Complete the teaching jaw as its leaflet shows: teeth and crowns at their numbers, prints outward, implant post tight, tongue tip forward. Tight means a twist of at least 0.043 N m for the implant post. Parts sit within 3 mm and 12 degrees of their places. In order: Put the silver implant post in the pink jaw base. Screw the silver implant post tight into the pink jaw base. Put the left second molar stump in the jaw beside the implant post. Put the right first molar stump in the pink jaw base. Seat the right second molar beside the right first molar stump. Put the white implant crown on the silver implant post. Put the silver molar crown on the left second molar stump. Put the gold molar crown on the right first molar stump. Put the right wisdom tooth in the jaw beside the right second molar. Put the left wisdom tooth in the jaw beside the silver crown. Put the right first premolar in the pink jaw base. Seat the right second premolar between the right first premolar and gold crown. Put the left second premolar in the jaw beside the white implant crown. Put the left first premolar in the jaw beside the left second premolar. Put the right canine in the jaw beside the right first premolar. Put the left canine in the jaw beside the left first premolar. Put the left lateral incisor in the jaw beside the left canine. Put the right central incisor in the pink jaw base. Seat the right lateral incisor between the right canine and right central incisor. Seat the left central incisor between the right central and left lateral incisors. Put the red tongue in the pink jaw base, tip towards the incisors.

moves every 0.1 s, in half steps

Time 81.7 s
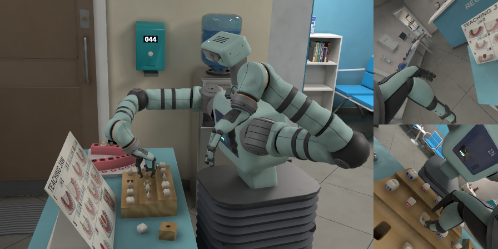C519 R470664587500600501599500512015t513520605i513558606m506536562e455610652 L526596477500600500569500573081t513510603i518411604m503410605e604592483

R501508501
hold
hold
hold
hold
hold
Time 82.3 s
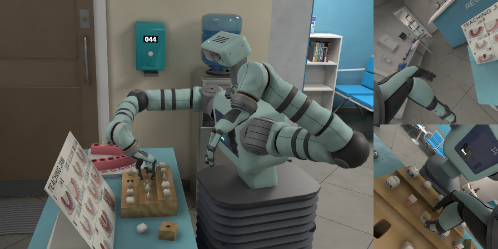C519 R470665587500600500599500512015t513520605i513558606m506536562e455611652 L526596477500600500569500573081t513510603i518411604m503410605e604592483

R500498506
hold
hold
hold
R503508503499498499500t500506500i500494500
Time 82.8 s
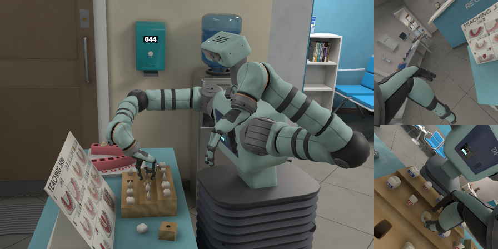C519 R470665587500600500599500512014t513520605i513558606m506536562e455611652 L526596477500600500569500573081t513510603i518411604m503410605e604592483

R504518504
R503516503t500506500i500493500
R501510501t500506500i500493500
R500504503t500505500i500496500
Rt500502499i501495498
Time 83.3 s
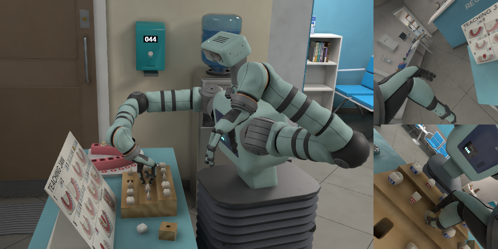C519 R470669587500600499599500513005t513527605i513552607m506536562e455613652 L526596477500600500569500573081t513510603i518411604m503410605e604592483

Rt501507497i502490496m500500499
Rt501512495i502485494m500500497
Rt502514495i503483494
Rt501513496m500500497
Rm500500497
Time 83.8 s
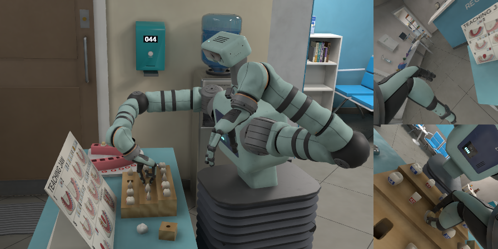C519 R470669587501600500599499513004t513528604i514552606m506536559e455613652 L526596477500600500569500573081t513510603i518411604m503410605e604592483

hold
Rm500500497
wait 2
R503498503m500500498
R504494504
R503480503
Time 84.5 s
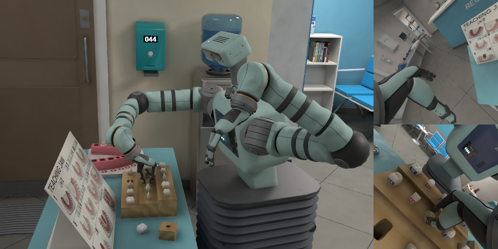C519 R471669588501600499599500513004t513527604i514550606m506537554e455613653 L525596477500600500569500573081t513510603i518411604m503410605e604592483

R503458503t502513496m500501499
R500426506500496500500
R495402512500488500500
R479402532500464500500
R459414558501440501500
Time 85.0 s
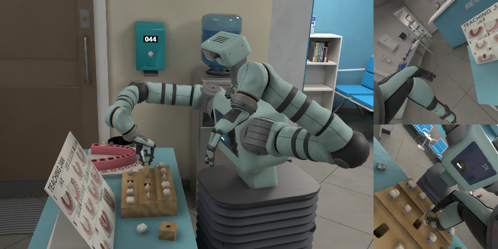C519 R468649591500600499596500526004t513527604i514550606m506537553e456599654 L526596477500600500569500573081t513510603i518411604m503410605e604592483

R443438576501426501500
R434462589500420500500
R429478595503418500500
R429488598503418500500
R428496599501418501500
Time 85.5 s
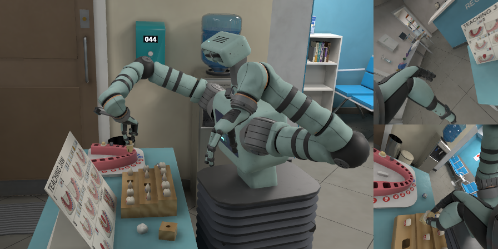C519 R450639614501600499554501584004t513527604i514550606m506537553e462577659 L526596477500600500569500573081t513510603i518411604m503410605e604592483

R428502599503416503500
R428512599503414503500
R432524595501416501500
R442542580500424503500
R455558562500436503500
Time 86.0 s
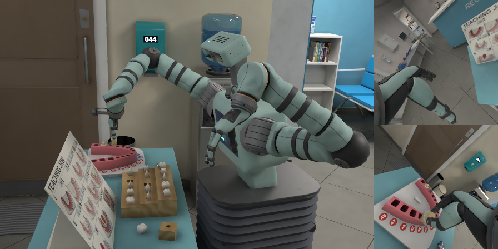C519 R431645638501600499480501598004t513527604i514550606m506537553e467572676 L526596477500600500569500573081t513510603i518411604m503410605e604592483

R473560540501458501500t503514496i501486495m500500499
R487556521501478501500
R496542507
R501524501499496501500
R503508503499498501500
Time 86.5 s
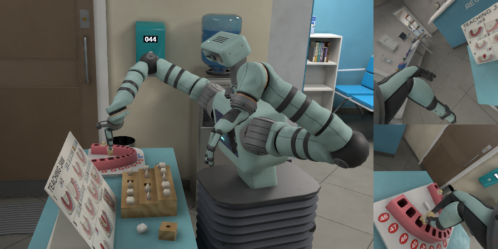C519 R427659643501600500459501591004t514527605i513550606m506537552e465578680 L525596477500600500569500573081t513510603i518411604m503410605e604592483

R502500504
hold
R501498501
R501500501
R503508503
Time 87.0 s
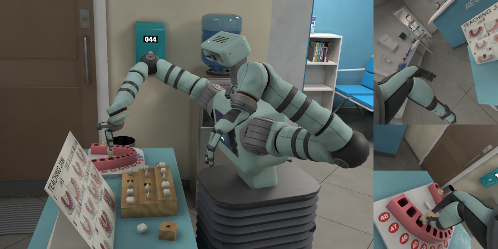C519 R427659644500600500459500591004t514527605i513550606m506537552e465578680 L525596477500600500569500573081t513510603i518411604m503410605e604592483

R503516503t500513496
R500526503
R500532503
R503530503
R503524503
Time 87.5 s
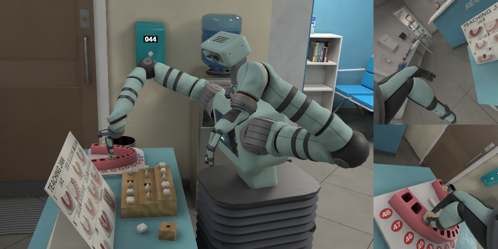C519 R427668644500600500459500591004t514527605i513550606m506537552e463583679 L525596477500600500569500573081t513510603i518411604m503410605e604592483

R501514501
hold
hold
hold
R501500501500502500500t501510497i502489497
Rt500504499i500496499
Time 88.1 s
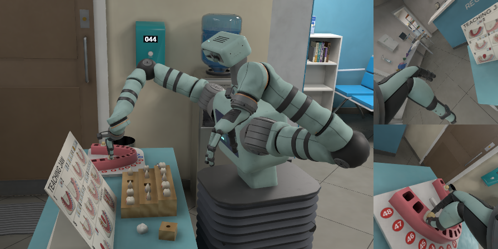C519 R427669644500600500460500592004t513527605i513550606m506537552e462584679 L526596477500600500569500573081t513510603i518411604m503410605e604592483

Rt500499500i500501500
Rt500499500
Rt500498500i500502500
R501494501t500498500i500502500
R503480500500502500500t500494500i499507500m500500502
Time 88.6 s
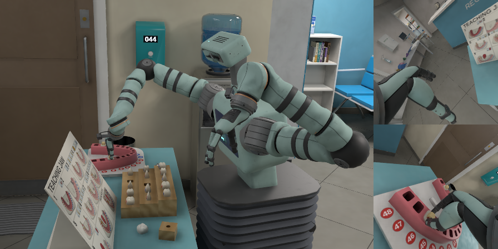C519 R427669644500600500460500592008t513524605i513553606m506537552e462584678 L525596477500600500569500573081t513510603i518411604m503410605e604592483

R507464495500506500500t500490499i500511499m500498503
R528456471500528500500t500489499i500512499m500500505
R552458445500552500500m500500505
R565468427500562500500t500496500i500504500m500500505
R573480418501566499500m499500505
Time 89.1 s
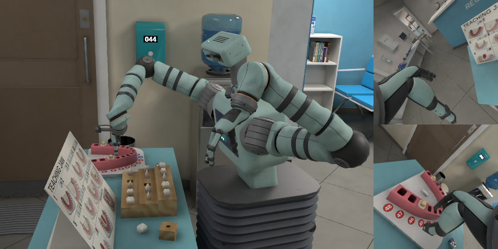C519 R437659633499600500492500600025t513513604i513565605m506537558e461580670 L526596477500600500569500573081t513510603i518411604m503410605e604592483

R576488415500564497500
R576492415499562499500
R577494416499562499500m500500501
R577496416499562499500
R577498416499560499500
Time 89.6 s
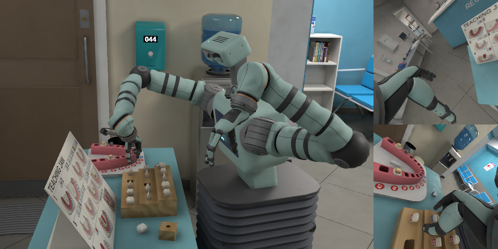C519 R457657609499600500550500587026t513513604i513566605m505537562e457589654 L526596477500600500569500573081t513510603i518411604m503410605e604592483

R577498416499560499500
R576500418499562499500e491574465
R576500418499564499500
R571502424497562497500
R564502431497558497500
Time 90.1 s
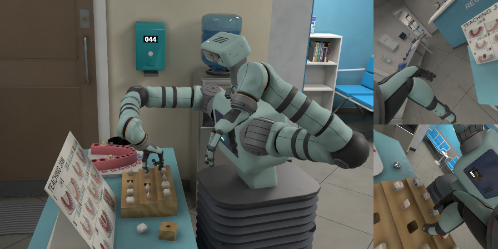C519 R477658586499600501589500546026t513513604i513566605m505536562e456607644 L525596477500600500569500573081t513510603i518411604m503410605e604592483

R553504443499552499500
R541506457499542499500
R527508473497528497500
R513510488497518500500
R508506497
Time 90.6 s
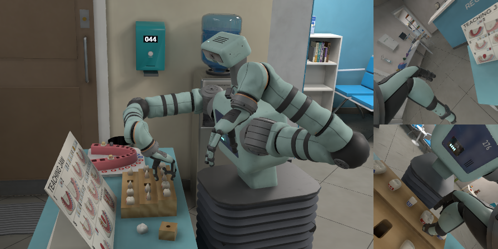C519 R487660576500600501599500514026t513513604i513566605m505536562e457617641 L526596477500600500569500573081t513510603i518411604m503410605e604592483

R504500501499502499500
hold
hold
R501512501t500505500i500495500
R503526503
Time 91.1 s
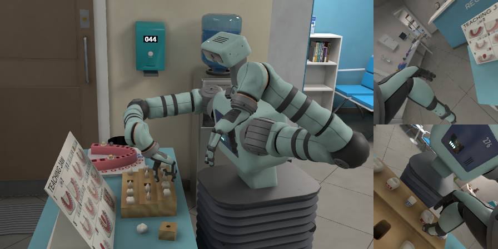C519 R487662575500600500599500513025t513513604i513565605m505536562e457618641 L526596477500600500569500573081t513510603i518411604m503410605e604592483

R503524503
R501516501t500504500i500495500
Rt500504500i500495500
hold
R502498504t500504500i500501500
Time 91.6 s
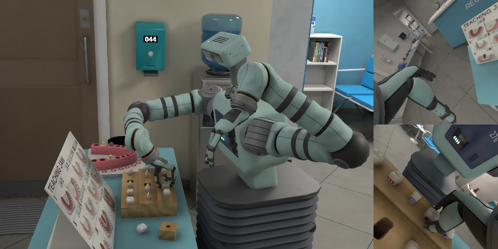C519 R487666575500600500599500513016t513519605i513559605m505536562e457621641 L526596477500600500569500573081t513510603i518411604m503410605e604592483

Ri501495499
Rt500508498i501490498m500500498
Rt501512497i502485496m500500497
hold
Rt501514496i502486496m500500497
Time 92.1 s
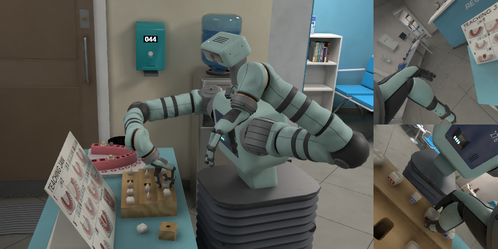C519 R487666576500600500599500513014t513520604i513557605m505537560e457621641 L526596477500600500569500573081t513510603i518411604m503410605e604592483

Rt501513497m500500497
hold
R501494501m500500497
R501478501
R500456503
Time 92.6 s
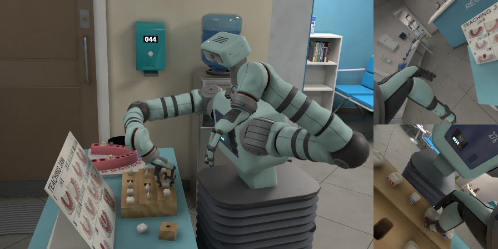C519 R487664575500600500599500513014t513520604i513557605m505537556e457620641 L526596477500600500569500573081t513510603i518411604m503410605e604592483

R499426504500498500500m500500498
R492406512500490500500
R463428542500464500500
R431464572500438500500m500501499
R414486584500430500500
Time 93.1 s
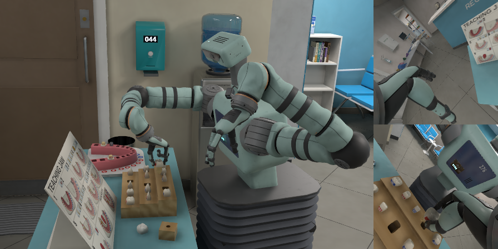C519 R479647584500600499592500538014t513520604i513557605m505537554e456603644 L526596477500600500569500573081t513510603i518411604m503410605e604592483

R410492589501432501500
R410496589501434501500
R412496590501436501500
R412496590501438501500
R410498589503438503500
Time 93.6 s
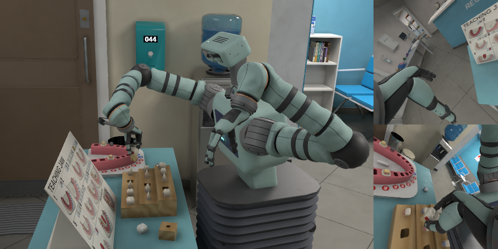C519 R454647607501600499553501585015t513520604i513557605m505538553e459583654 L526596477500600500569500573081t513510603i518411604m503410605e604592483

R409500590502438504500
R409500590500436503500
R410502592503434503500
R413506589503434503500
R420514581500432503500t502514497i501487497
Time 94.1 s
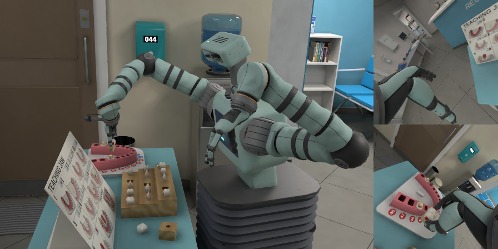C519 R429648631501600499496501600015t513520604i513557605m505538553e463575667 L526596477500600500569500573081t513510603i518411604m503410605e604592483

R431522572500436503500
R457538545500460503500
R484550518500484503500
R498542506
R501524501501498501500
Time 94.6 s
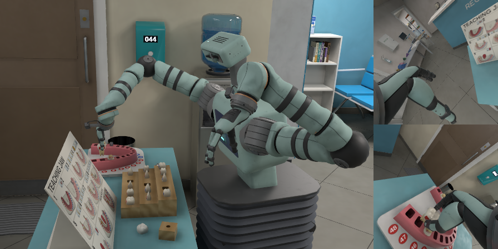C519 R419658640501600499465501594014t514521604i513558605m505538553e463580674 L525596477500600500569500573081t513510603i518411604m503410605e604592483

R503510503
hold
hold
hold
R500508500
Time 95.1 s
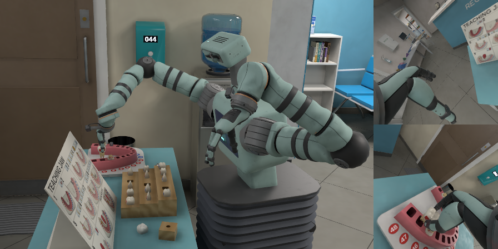C519 R419660641500600500465500594014t514521604i513558605m505538553e462581674 L526596477500600500569500573081t513510603i518411604m503410605e604592483

R501518499
R503526500
R503530503
R501528501499500501500
R503524503
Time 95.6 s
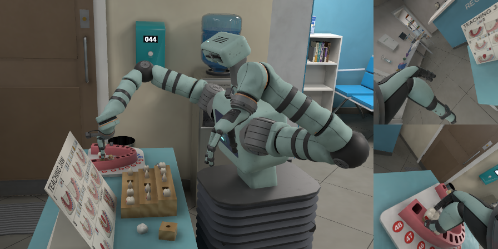C519 R419667640500600500465500594014t514521604i513558605m505538553e460585673 L525596477500600500569500573081t513510603i518411604m503410605e604592483

R503512503
R501502501
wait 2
Rt500506499i501493499
R500498503500498500500t501500500i500499500
Rt500499500i500501500
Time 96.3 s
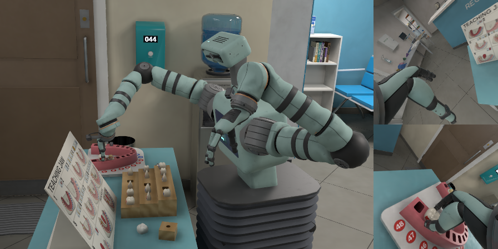C519 R419669640500600500464500593015t514520605i512558606m505538553e460586673 L526596477500600500569500573081t513510603i518411604m503410605e604592483

Rt500499500i500502500
Rt500498500i500502500
R501494501t500497500i500503500
R501480501t500491500i500508500m500499503
R504462498500498500500t499493500m500499506
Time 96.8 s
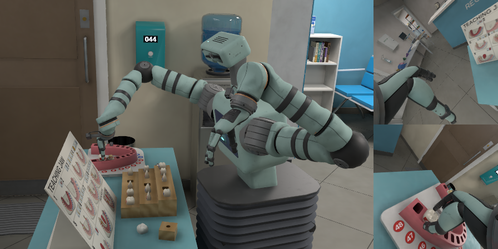C519 R419667640500600500464500593024t514514605i512564606m505537554e460585673 L525596477500600500569500573081t513510603i518411604m503410605e604592483

R514442475500484500500m500499506
R527432449500466500500m500500505e511466494
R539444423500454500500m500500504e507470480
R547466405500448500500
R549480397500446500500m500500502
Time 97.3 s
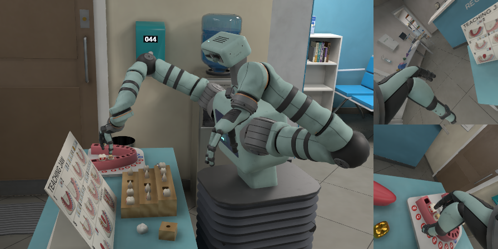C519 R428654621499600500432500573029t513511605i512568606m505536562e463577669 L526596477500600500569500573081t513510603i518411604m503410605e604592483

R551484395500446500500
R552490396499448499500
R552492396499450499500
R552494394499450499500
R552496394499452499500
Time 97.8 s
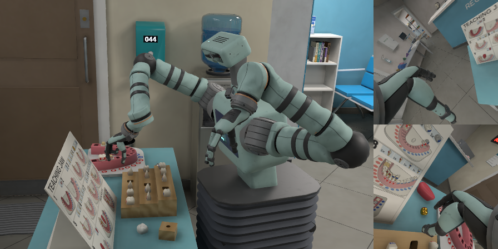C519 R442652591500600501405500532029t513511605i512568606m505536562e463574652 L526596477500600500569500573081t513510603i518411604m503410605e604592483

R551500395497452500500
R551500395497450500500
R552502396499450499500
R552506396499450499500
R551508395497450500500
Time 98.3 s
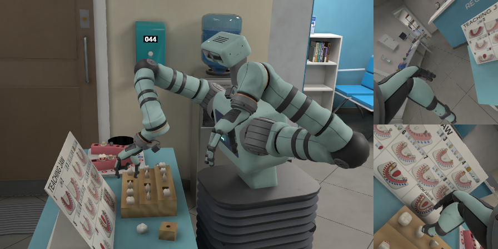C519 R457653562500600501401500485029t513511605i512568606m505536562e466576633 L526596477500600500569500573081t513510603i518411604m503410605e604592483

R551512395497448500500e509540441
R549520397497446500500e508546443
R547530402496446499500
R539544417496452499500
R532556434497460500500
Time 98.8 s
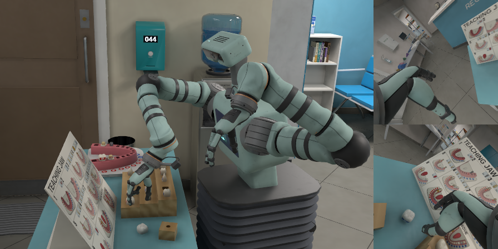C519 R469663536500600501419500441029t513511605i512568606m505536562e469587617 L526596477500600500569500573081t513510603i518411604m503410605e604591483

R520558459497472500500
R509552481497484500500
R502538494
R501524501499498499500
hold
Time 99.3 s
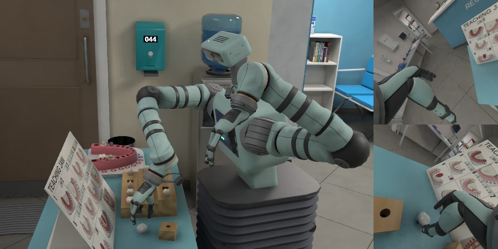C519 R471674531500600501426500433029t513511605i512568606m505536562e470597612 L526596477500600500569500573081t513510603i518411604m503410605e604591483

R500500503
hold
hold
R501518501t500503500i500497500
R501538501499502501500t500505500i500495500
R501536501i500494500
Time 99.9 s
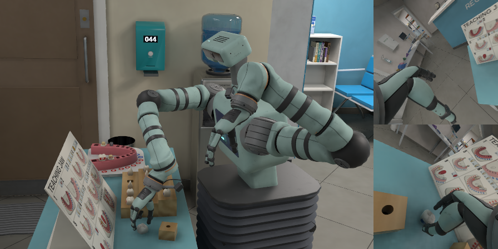C519 R471680531500600500426500433025t513513605i512565606m505536562e470601611 L526596477500600500569500573081t513510603i518411604m503410605e604591483

R502522504t500505500i500494500
R502508504t500505500i500493500
Ri500493500
Rt500505500i500493500
Rt500503499i501495499
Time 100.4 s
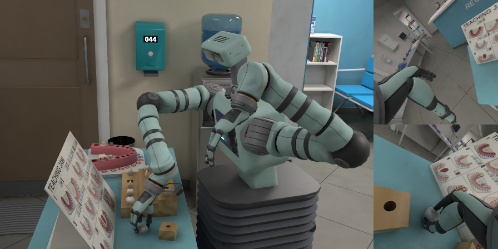C519 R471682531500600500425499433017t513518605i512558606m505536562e470603611 L526596477500600500569500573081t513510603i518411604m503410605e604591483

R501498501t501511498i502489497m500500498
Rt501518495i503483494m500500497
Rt502520494i503481493
Rt501521494i502481493m500500497
Rm500500497
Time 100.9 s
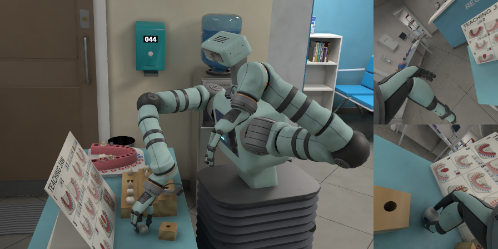C519 R471682531500600500425500433015t513519604i513556605m505536559e470603611 L526596477500600500569500573081t513510603i518411604m503410605e604591483

Rt502520495
R502494504m500500497
R502478504500502500500
R499458507500508500500
R494436522499530499500i503481494m500500498
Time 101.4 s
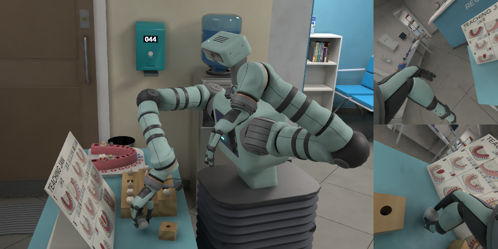C519 R471676532500600500422500438015t513519604i512556605m505537555e470600611 L525596477500600500569500573081t513510603i518411604m503410605e604591483

R488424540499556499500
R484434558500576500500e510450501
R481452569503586500500
R478466576503588500500m500501499
R474474581501590501500
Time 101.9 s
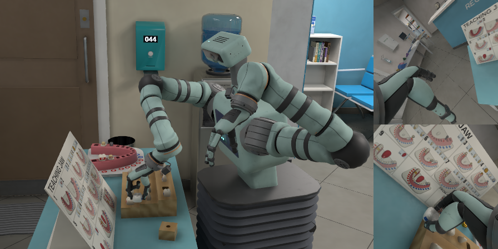C519 R465663549500600499400500508015t513519604i512557605m505537553e472587613 L526596477500600500569500573081t513510603i518411604m503410605e604592483

R474480584500590500500
R474484587501590499500
R473486588503590500500
R473488591503590500500e479508530
R473490591501590499500
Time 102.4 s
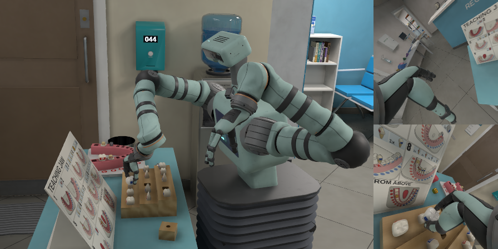C519 R457659572500600499440501580016t513519604i512557605m505538553e468584620 L526596477500600500569500573081t513510603i518411604m503410605e604591483

R471492592501590499500
R472494595503590500500
R472494595501590499500
R470494597501590499500
R470496597501590499500e472526585
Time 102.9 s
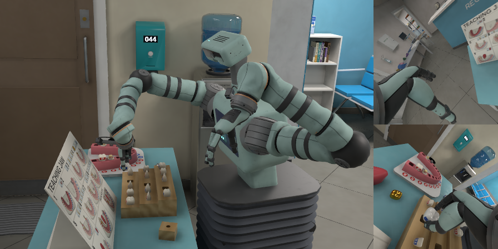C519 R449658598499600499521501598016t513519604i512557605m505538553e460588639 L526596477500600500569500573081t513510603i518411604m503410605e604591483

R470496597501590499500e476536593
R470496597501590499500e485534599
R470498597501590499500
R472500595501588499500
R473498594501586499500
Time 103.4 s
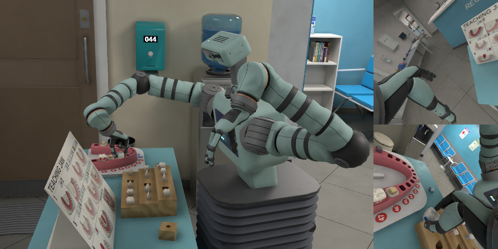C519 R440658623500600499588501548016t513519604i512557605m505538553e457596667 L526596477500600500569500573081t513510603i518411604m503410605e604592483

R473498594500588500500
R471500592500588500500
R473500591501588499500
R474500589501588499500
R474500587500586500500
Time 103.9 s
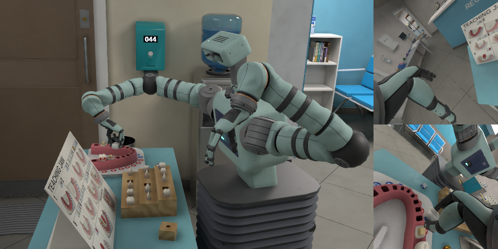C519 R432658648500600500594500465016t513519604i512557605m505538553e465603694 L525596477500600500569500573081t513510603i518411604m503410605e604592483

R475500585500586500500
R477502584500588500500
R476504581500588500500t500520494
R478504576500586500500
R480504568499580501500
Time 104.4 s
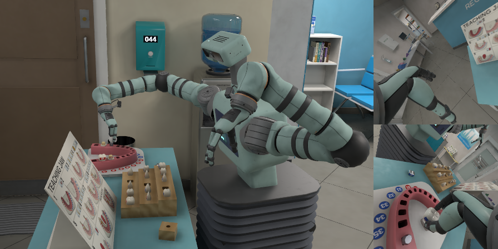C519 R424660671500600500537500407015t512519604i512557605m505538553e479604712 L525596477500600500569500573081t513510603i518411604m503410605e604592483

R482506556499572501500
R487508542500560500500
R492510530500548500500
R497512519500530500500
R499510510501516501500
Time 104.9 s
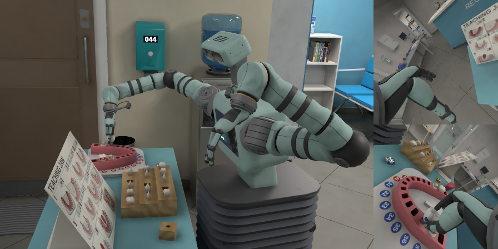C519 R421663680500600499492499400015t512519604i512557605m505538553e488602719 L525596477500600500569500573081t513510603i518411604m503410605e604591483

R502504504
R503500500499502501500t503519494
hold
hold
hold
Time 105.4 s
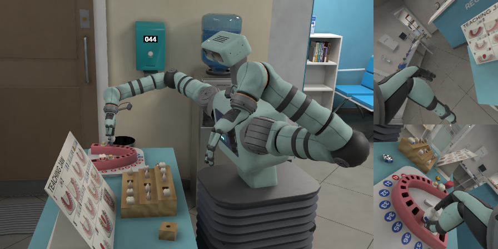C519 R421664680500600499490499401015t513519604i512557605m505538553e489602720 L525596477500600500569500573081t513510603i518411604m503410605e604591483

hold
hold
R503496497
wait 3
R501498501
R500502503503500500500
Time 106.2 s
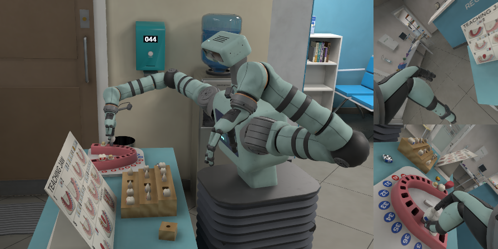C519 R421664680500600499490499401015t513519604i512557605m505538553e489602720 L525596477500600500569500573081t513510603i518411604m503410605e604591483

R501506501
R503506500
R503506500
R501508501
R501508501
